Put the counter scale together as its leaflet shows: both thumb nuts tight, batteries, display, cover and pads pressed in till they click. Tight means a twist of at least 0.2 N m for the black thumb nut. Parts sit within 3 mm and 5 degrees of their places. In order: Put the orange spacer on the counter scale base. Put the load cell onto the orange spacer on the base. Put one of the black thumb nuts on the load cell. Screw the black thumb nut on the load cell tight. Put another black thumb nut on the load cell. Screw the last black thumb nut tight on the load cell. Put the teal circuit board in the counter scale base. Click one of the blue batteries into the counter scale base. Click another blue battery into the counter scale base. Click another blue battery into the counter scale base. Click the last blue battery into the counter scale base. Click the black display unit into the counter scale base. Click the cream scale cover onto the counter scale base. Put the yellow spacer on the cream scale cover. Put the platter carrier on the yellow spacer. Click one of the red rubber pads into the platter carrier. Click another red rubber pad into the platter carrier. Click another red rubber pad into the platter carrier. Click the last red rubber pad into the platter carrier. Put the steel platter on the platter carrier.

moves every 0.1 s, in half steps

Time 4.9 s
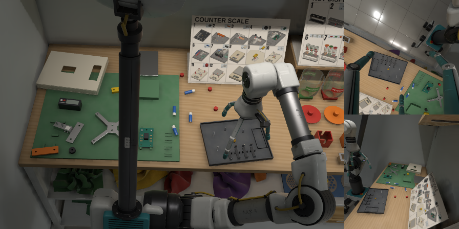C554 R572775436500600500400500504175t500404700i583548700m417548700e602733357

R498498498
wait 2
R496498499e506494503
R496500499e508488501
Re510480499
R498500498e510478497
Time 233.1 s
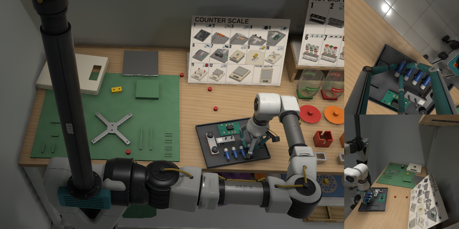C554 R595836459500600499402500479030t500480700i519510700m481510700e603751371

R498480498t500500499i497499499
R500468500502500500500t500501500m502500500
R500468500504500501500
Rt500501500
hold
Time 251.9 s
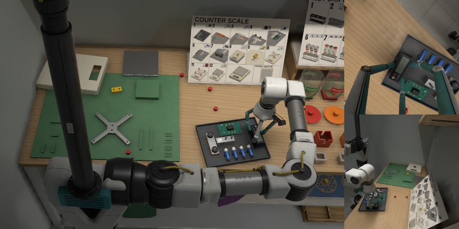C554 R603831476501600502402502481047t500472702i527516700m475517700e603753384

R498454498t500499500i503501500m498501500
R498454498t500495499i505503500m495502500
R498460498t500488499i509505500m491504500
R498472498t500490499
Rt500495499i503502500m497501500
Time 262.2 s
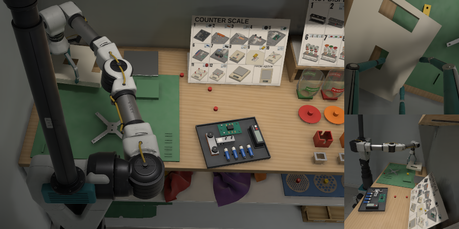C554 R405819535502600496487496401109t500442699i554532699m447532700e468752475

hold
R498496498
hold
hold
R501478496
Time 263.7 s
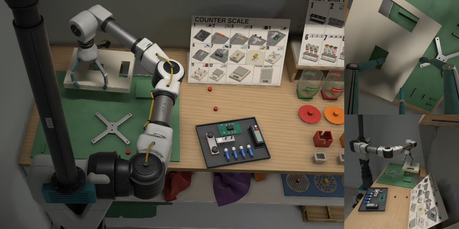C554 R436813522501600498493498400109t500442699i554532699m448532700e511754478

R601496452500494498500
R601496452500494498500
R603496451
R603496453500494500500
R603496453500494500500
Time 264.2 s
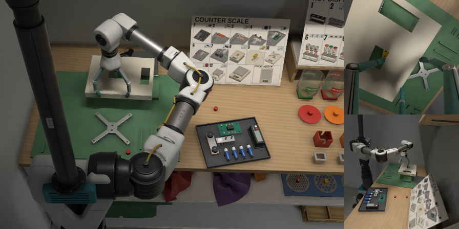C554 R461813511501600499498499400108t500442699i553532699m448532700e535756471

R601496452500494500500
R601496452500494498500
R601496452500494498500
R601496452
R601496452500496500500
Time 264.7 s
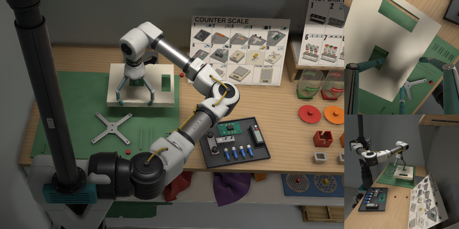C554 R484813501501600499502499400108t500442699i553532699m448532700e556757459

R601496452500494500500
R601496452500494500500
R601496452500494498500
R601496452500494498500
R603496453502494498500
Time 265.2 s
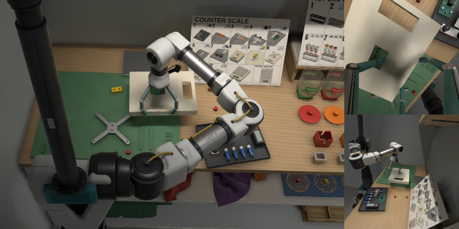C554 R506813491501600499507499400108t500442699i553532699m448532700e573757441

R603496453502494500500
R601496452
R599496450500494500500
R599494450500494498500
R599494448500494498500
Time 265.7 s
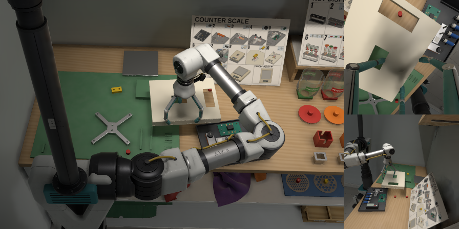C554 R529813481500600499511499401108t500442699i553532699m448532700e586755419

R600496446500494498500
R598496444
R596496442502494500500
R594494439502494500500
R593496437
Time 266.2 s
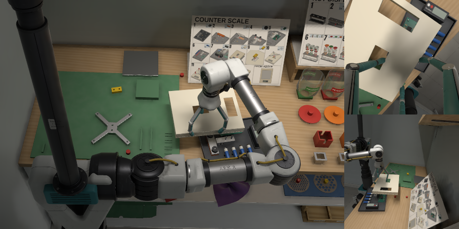C554 R551813469500600499515499401108t500442699i553532699m448532700e593751395

R593494437500496498500
R593496437500494498500e499480397
R591496435e495484401
R589500437502494500500e490486404
R578514445e488488418
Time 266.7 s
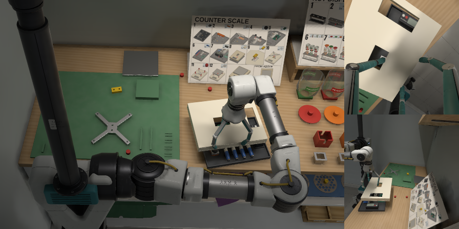C554 R571813456500600499519499402107t500442699i553532699m449532700e593747372

R564532454500496498500e490492436
R542552469
R525562481500498498500
R509562489
R503552494
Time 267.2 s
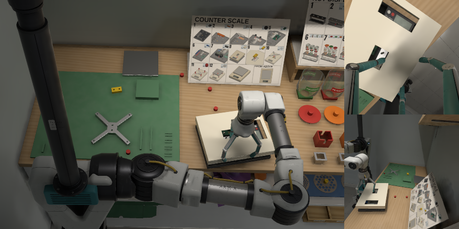C554 R579826451501600498521498402107t500442699i553532699m449532700e591746364

R498532498
hold
hold
hold
R498494498502500500500
hold
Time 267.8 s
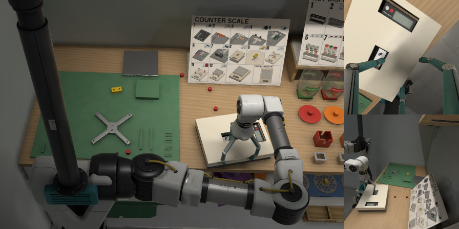C554 R579829451501600499521498402107t500442699i553532699m449532700e591745364

hold
R496498499
R496504499500500500500
R496510499
R496512499
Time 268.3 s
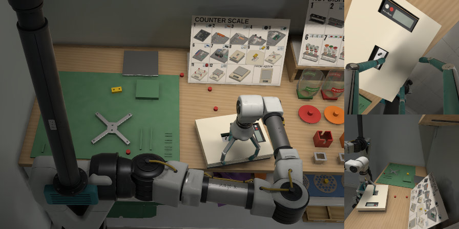C554 R579831451501600498521498402107t500442699i553532699m449532700e591745365

hold
R498500498
hold
R498496498
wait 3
R496496499
hold
hold
R496498499t500502500i500499500m499499500
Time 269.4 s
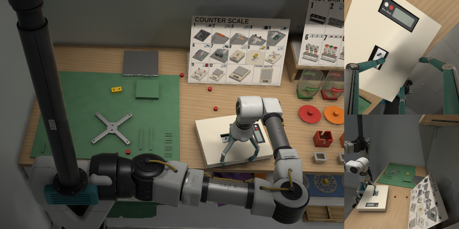C554 R579832451501600498521498402107t500442699i553532699m449532700e591745365

R496496499t500499500i500499500m500499500
R496490499500498500500i501500500m499500500
R496482499t500498500i501499500m499499500
R496474501t500498500i502500500m498500500
R498470500t500497500i503500500m497500500
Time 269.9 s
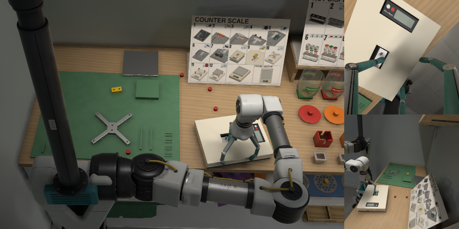C554 R579829451501600498521498402113t500439699i555534699m447534700e591745365

R498476498t500490500i508503500m491503500
Rm491503500
Rt500495500i503501500m496501499
hold
Rm501499500
R498498500
R498498512
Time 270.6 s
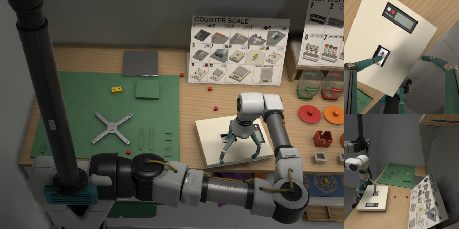C554 R579827451501600498521498402128t500429699i561536699m439536699e591745365

R498496528
R501496553
R501496571
R502498577
R501498573
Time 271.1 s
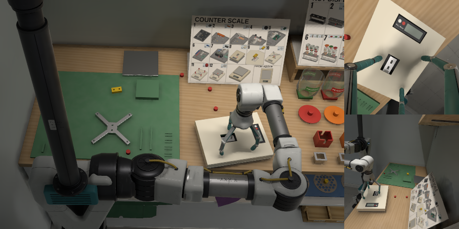C554 R579827463500600498521498402128t500429699i561536699m440536700e593748376

R499504552
R500508534
R498514516
R499516506
R498512500
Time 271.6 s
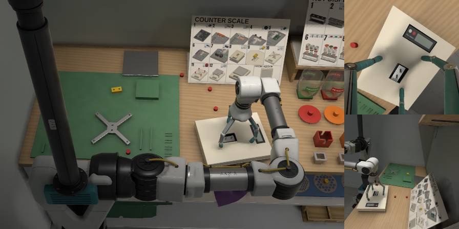C554 R580829471501600498521498402127t500431699i561536699m440536699e593750384

R498510498t500499501m499499500
R498510498t500498501
hold
hold
R498496498t500497500
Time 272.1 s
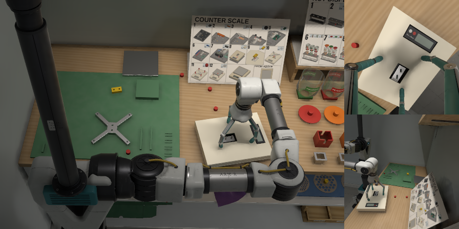C554 R580829471500600500521500402127t500431700i561536699m439536699e593749383

R498480498
R498460498t500497500
R498444498
R497444496t500501500
R496454498
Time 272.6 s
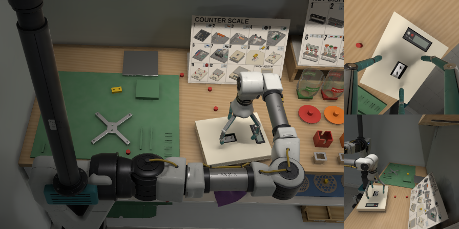C554 R580822471501600498521498402129t500428700i561536699m439535699e593749383

R496472498
hold
hold
hold
R481498508t500502500i497498500m503499500
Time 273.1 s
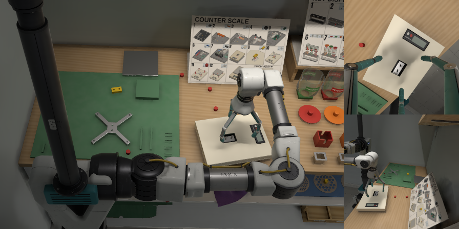C554 R580819471501600498521498402128t500429700i561536699m439535699e593749384

R459498519t500508500i492495500m508496500
R429498533t500512500i489493500m511494500
R406498544t500512500i489493500m511494500
R384498556502500500500t500512500i489494500m511494500
R367498564t500512500i489494500m511494500e485520605
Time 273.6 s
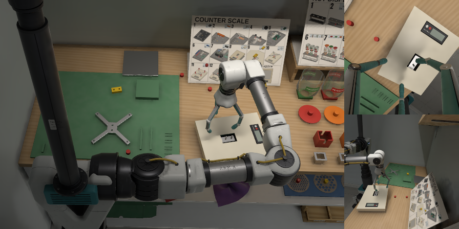C554 R562819479501600498521498402091t500448700i544526699m455526699e592752395

R356498568t500512500i489494500m510494500e477518614
R352498570t500512500i490494500m510494500e466514627
R352498570t500512500i490494500m510494500
R352498570t500501500i499499500m501499500
R352498570t500510498i487493498m513493498
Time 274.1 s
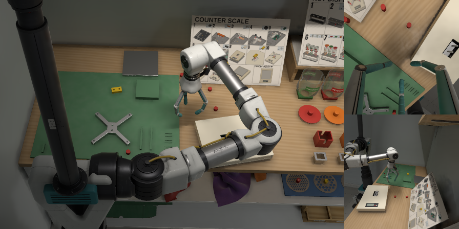C554 R530819495501600498521498402062t500462700i532518699m467519699e584756423

R352498570t500503500i498499500m502499500
R352500570t500504500i498499500m503498500e420510619
R352498570504498501500t500510498i488493497m512493497
R352498570t500501500i500500501m501500500
R352498570m497502501
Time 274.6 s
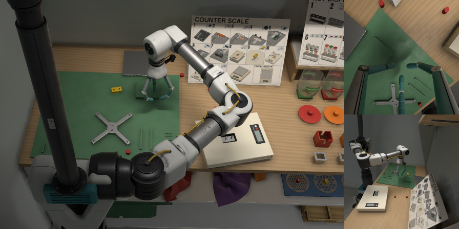C554 R501819509501600499522499402036t500474698i520512697m480512697e565758450

R352500570
R354500568
R358498567
R367500562
R387510552504500502500
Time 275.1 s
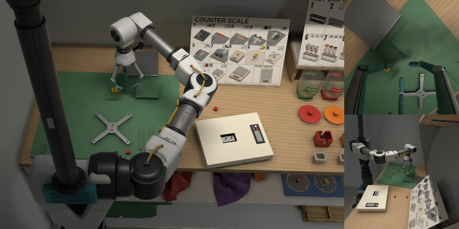C554 R467820526501600499522499402050t500468699i527516700m473516699e538758469

R412522539
R444534525
R470538512
R487528504
R496514499
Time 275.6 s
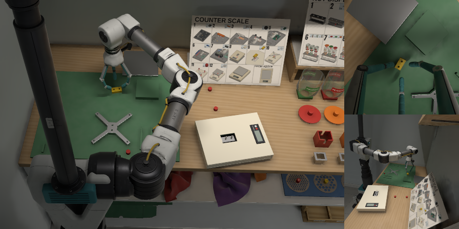C554 R458827530500600500522500402050t500468699i527516700m473516699e527761474

hold
hold
hold
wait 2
R499512496
R501528494500498498500
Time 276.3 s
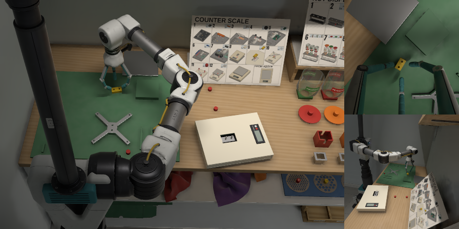C554 R458828530500600500522500402050t500468699i527516700m473516699e527761474

R501542494
R501544494
R499538496
R499528496
R498514498
